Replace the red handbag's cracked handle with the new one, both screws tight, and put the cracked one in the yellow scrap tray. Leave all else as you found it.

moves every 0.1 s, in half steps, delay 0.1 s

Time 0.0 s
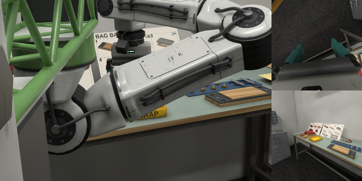C516 R493581514500600500400500504094e548535450

hold
B501499500
B503496502
B505493503
B508489504
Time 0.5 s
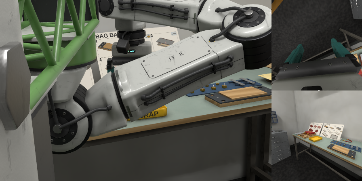C516 R494581516500600500400500503094e549535451

B511485506
B513481508
B516478509
B519475510
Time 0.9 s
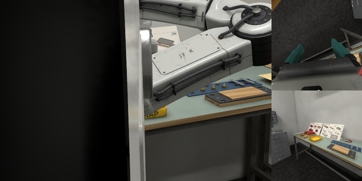C516 R500581523500600500400500501094e556535459

B521471512
B523468513
B526465514
B528462516
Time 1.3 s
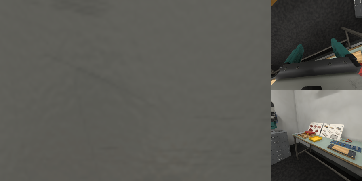C516 R506581534500600500400500497094e566535473

B530459517
B532457518
B534454519
B536452520
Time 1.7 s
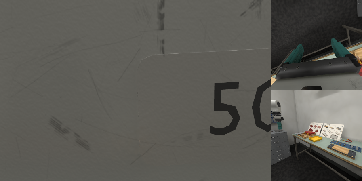C516 R516581550500600500400500491094e579535493

B538450521
B539448521
B540447522
B541445523
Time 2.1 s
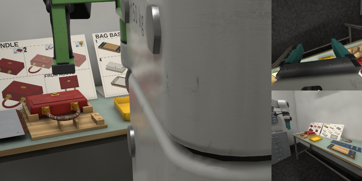C516 R526581570500600500401500485094e592535517

B542444523
B543443523
B543442524
B543442524
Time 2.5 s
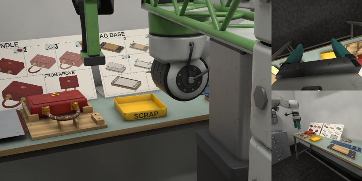C516 R536581593500600500403500478094e606535545

B544442524
B544442524
B544442524
B543442524
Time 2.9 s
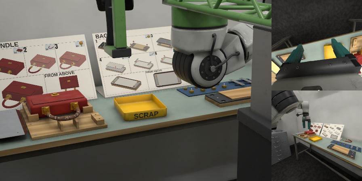C516 R545581621500600500405500469094e618535575

B543443524
B542444523
B541445523
B540446522
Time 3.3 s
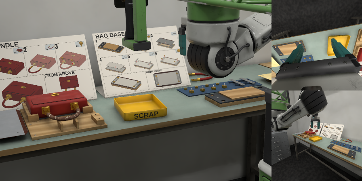C516 R551581642500600500407500463094e627535605

B539448521
B538450521
B536452520
B534454519
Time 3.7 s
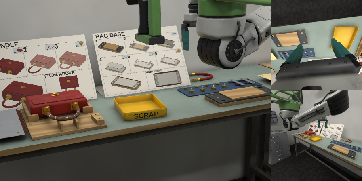C516 R555581666500600500410500457094e633535631

B532456518
B530459517
B528462516
B526465514
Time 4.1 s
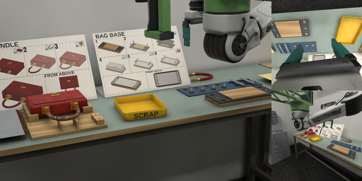C516 R557581683500600500412500452094e637535654

B524468513
B522471512
B519474511
B516477509
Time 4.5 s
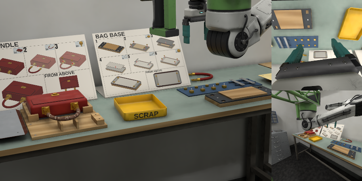C516 R558581696500600500414500449094e639535670

B514481507
B511485506
B508489505
B506492504
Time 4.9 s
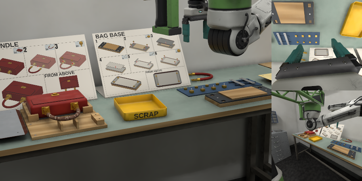C516 R559581701500600500415500448094e640535678

hold
hold
hold
hold
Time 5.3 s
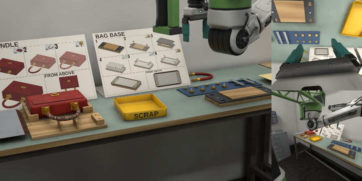C516 R558581702500600500415500447094e640535679

hold
R489502498500502500460
R473506498500504500460
R451510495500504500460
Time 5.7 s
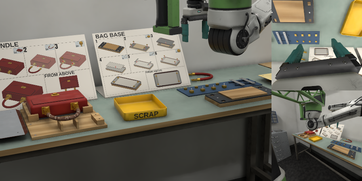C516 R556581702500600500414500449094e638534681

R429516493500508500500
R406522491500512500500
R392524486500512500500
R385526480501514502500e396512570
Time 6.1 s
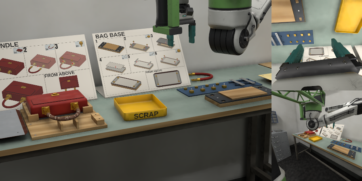C516 R537586700501600500411501455094e622531693

R385528474501514502500e392518565
R389528468501514502500
R390526461501516502460
R391526457501516502460e384508532
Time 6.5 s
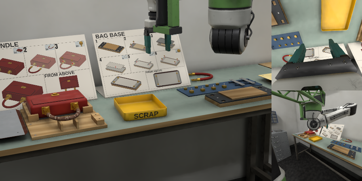C516 R512592693500600500406500466069e597532704

R393526451501516502460e381530531
R397528444501516502462e382530522
R401528438500516500500e383514509
R404526434500516500500e383504496
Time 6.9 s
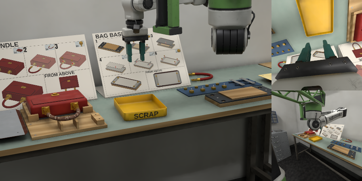C516 R490598681501600500403501477033e571537708

R405524432501516502500e386504489
R408526429501518502500e388508481
R409526426501518502500e388508473
R409526426499516503500e393512467
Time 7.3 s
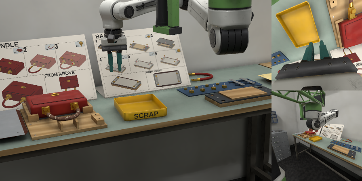C516 R467605664501600500400501491022e546538704

R409524426499516503500e394514460
R409526426500516500500e396518453
R412526429500516500500e402520448
R422522438501514502500e418520450
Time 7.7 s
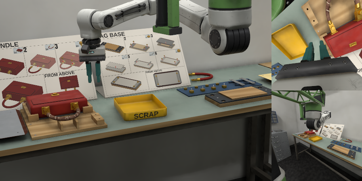C516 R450610650501600500400501502022e523541694

R435516448501512502500e435514454
R456512464501508502500
R472508479499506503500
R487502490
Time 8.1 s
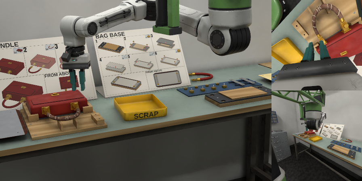C516 R440613641500600500400500509022e513544686

R497500497500500500500
R500498500
hold
R500500500
R498506505
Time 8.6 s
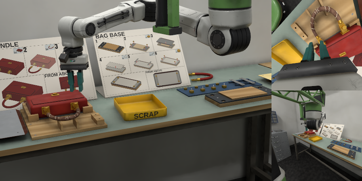C516 R439613641500600500400500509022e512544686

R496516512
R491528521500502500500
R489538526
R489540521500502500500
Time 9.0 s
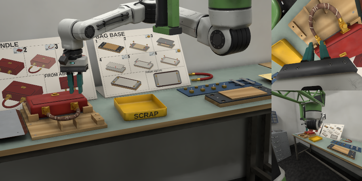C516 R438617644500600500401500510022e512548687

R494534513
R496532506
R499530503e497508499
R500526500e500506500
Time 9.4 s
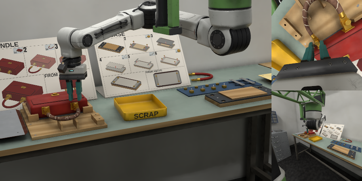C516 R436625647500600500401500511022e511552687

R500518500
R500510500
hold
hold
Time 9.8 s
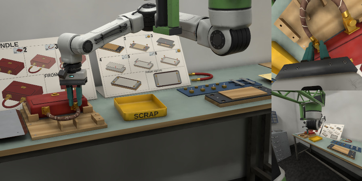C516 R436628647500600500401500511022e511554687

hold
hold
R503498501
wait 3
R500500500500500500478
hold
hold
R500498500
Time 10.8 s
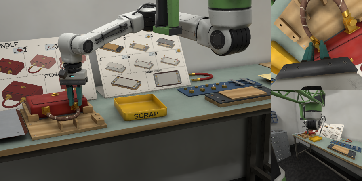C516 R437628647500600500401500511022e511554687

hold
hold
R500498500500476500500
R500498500500432500500
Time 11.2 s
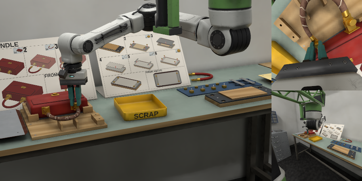C516 R437628647500600500400500504014e511554687

R500498500500400500500e501506502
R500498500500390500500
R500498500500390500500e503506503
R500498500500390500500
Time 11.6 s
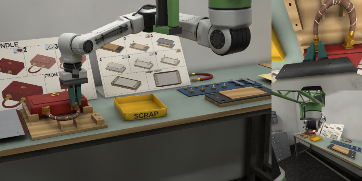C516 R437628647500600500419500441014e512556688

R502498499500388500500e497504499
R502498499500388500500
R502498499500390500500e501506502
R500498500500390500500
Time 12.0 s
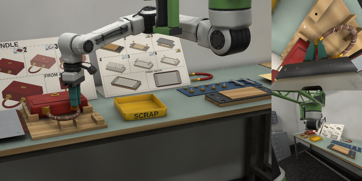C516 R437628647500600500489500401014e512558688

R500498500500390500500e500502500
R500498500500390500500
R500498500500388500500e500502500
R500498500500388500500
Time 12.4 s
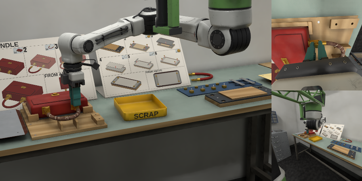C516 R437628647500600500565500424014e512559688

R500498500500390500500e500502500
R500498500500390500500
R498498501500388500500e503502501
R498498501500388500500
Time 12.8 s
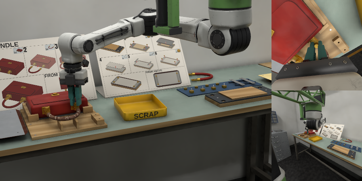C516 R437628647500600500600500508014e512560688

R498498501500390500500e500504500
R500498500501390502500
R500498500501390502500e497500499
R500498500500390500500
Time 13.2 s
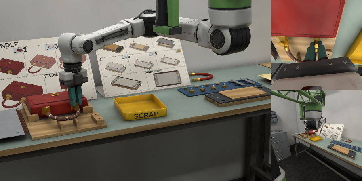C516 R437628647500600500562500578014e512561688

R500498500500388500500e500502500
R500498500500388500500
R500498500500390500500e500502500
R499498498500390500500
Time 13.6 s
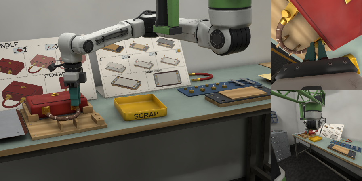C516 R437628647500600500495500600014e512561688

R499498498500414500510e503498501
R499498498500458500506
R500498500500488500500
hold
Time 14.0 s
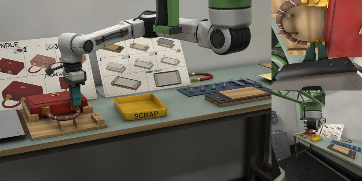C516 R437628647500600500448500585014e512561688

hold
hold
R500496500500526500500
R500492500500572500500e503494501
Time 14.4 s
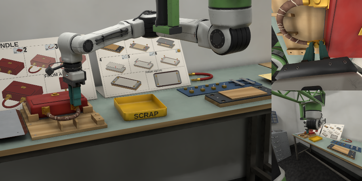C516 R437628647500600500449500586020e512561688

R502492499500604500500e503490501
R502494499500614500500e503492501
R500498500500614500500
R500500500500614500500e500498500
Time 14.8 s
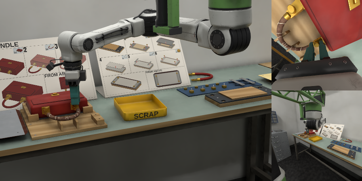C516 R437627647500600500522500598020e512560688

R500500500500616500500e497492497
R500498500500616500500
R500500500500614500500e500496500
R500498500500614500500
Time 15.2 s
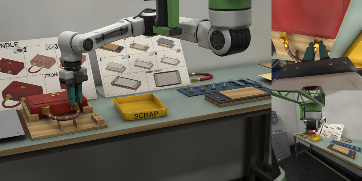C516 R437627647500600500588500547020e512559688

R500500500500616500500e499490498
R500502500500616500500
R500498500500614500500e499490498
R500498500500614500500
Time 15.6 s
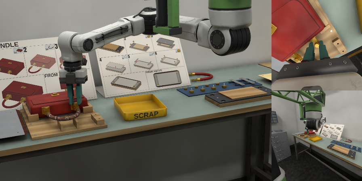C516 R437627647500600500593500464020e512557688

R500498500500616500500e499490498
R501500497500616500500
R500498500500614500500e499492498
R500498500500614500500
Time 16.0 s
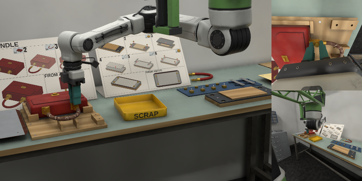C516 R437627647500600500534500406020e512556688

R500498500500616500500e499490498
R499500498498616501500
R500500500498614501500e499490498
R503500501500614500500
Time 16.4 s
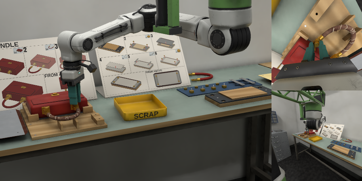C516 R436627647500600500442500419020e512554687

R502500499500616500500e499490498
R500506500500616500500
R500508500500588500500e499494498
R500504500500544500500
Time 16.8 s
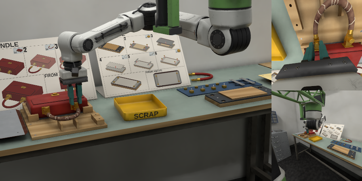C516 R437628647500600500401500484020e511553687

R500500500
hold
hold
R500498500500498500480
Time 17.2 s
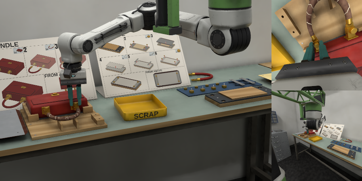C516 R436628647500600500401500489020e511553687

hold
R500500500500500500500
hold
hold
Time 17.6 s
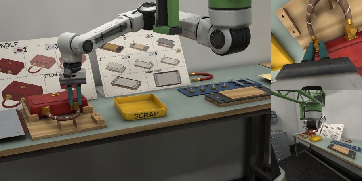C516 R437628647500600500401500489016e511553687

hold
R500498500
hold
R500498500500474500500
R500498500500430500500e501508502
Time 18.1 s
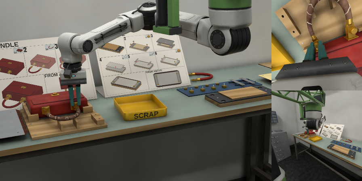C516 R437628647500600500402500481015e511553687

R500498500500398500500e501508502
R500498500500386500500
R500498500500384500500e501508502
R500498500500384500500
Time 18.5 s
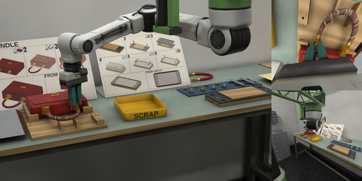C516 R436628647500600500445500416015e511555687

R500498500500384500500e500502500
R500498500500386500500
R500498500500386500500e503506503
R500498500500384500500
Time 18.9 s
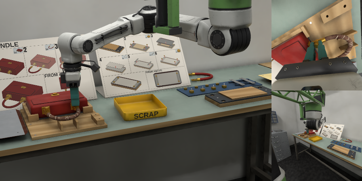C516 R436628647500600500527500404015e512557688

R500498500500384500500e500502500
R500498500500386500500
R500498500500386500500
R500498500500384500500e500502500
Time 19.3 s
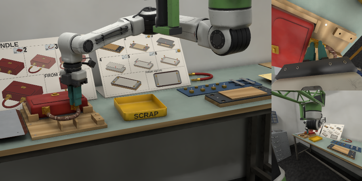C516 R437628647500600500591500458015e512559688

R500498500500384500500
R500498500500384500500
R498498501500384500500e500504500
R498498501500386500500
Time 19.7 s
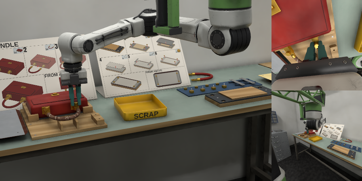C516 R437628647500600500591500542015e512560688

R498498501500386500500e503500501
R500498500500384500500
R500498500500384500500e500502500
R498498501500384500500
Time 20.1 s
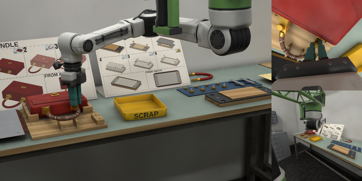C516 R437628647500600500528500596015e512560688

R498498501500386500500e503500501
R500498500500386500500
R499498498500410500510
R499498498500456500506e503498501
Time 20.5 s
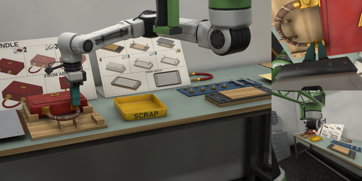C516 R437628647501600500452500588015e512562688

hold
R499498498500498500500
hold
hold
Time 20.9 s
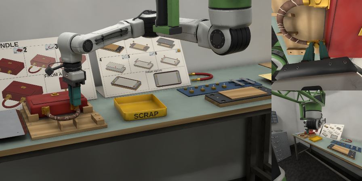C516 R436628647500600500447500585021e511561688

R501496502500526500500
R501494502500572500500e503492501
R502494499500604500500
R502496499500614500500e500494500
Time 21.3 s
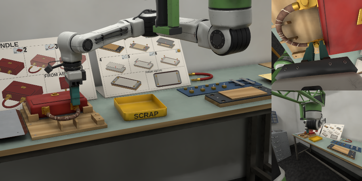C516 R437627647500600500500500600021e512560688

R500498500500614500500
R500500500500614500500e503494501
R500500500500614500500
R500498500500614500500e503492501
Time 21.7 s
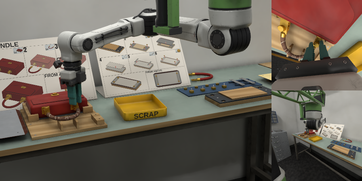C516 R437627647500600500568500574021e512559688

R500498500500616500500
R502500499502616499500e499492498
R499500498500614500500
R499498498500614500500e499490498
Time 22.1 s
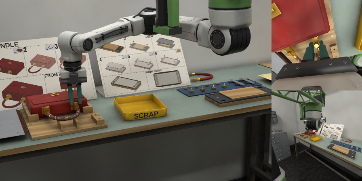C516 R436627647500600500600500497021e512558688

R500498500500614500500
R500498500500614500500e499490498
R502500499500614500500
R500500500500616500500e499492498
